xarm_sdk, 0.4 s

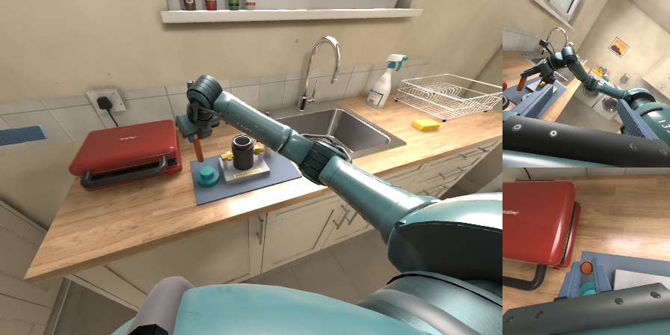R 633 -47 145, 56 18 -81, 30 -95 -1, 21. L 399 183 335, 11 -99 -7, -92 -13 37, 110. Camera 107 -31 462, 69 -27 -67, -37 -93 0
right.set_servo_cartesian([632.9, -47.3, 144.6, -179.4, -35.9, 17.3])
right.set_gripper_position(163)
left.set_servo_cartesian([399.3, 183.3, 335.4, 100.8, -68.2, -3.8])
left.set_gripper_position(850)

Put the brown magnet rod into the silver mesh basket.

right.set_servo_cartesian([624.0, -68.3, 240.1, -179.4, -36.5, 15.0])
right.set_gripper_position(97)
left.set_servo_cartesian([398.9, 183.4, 335.5, 100.8, -68.2, -3.8])
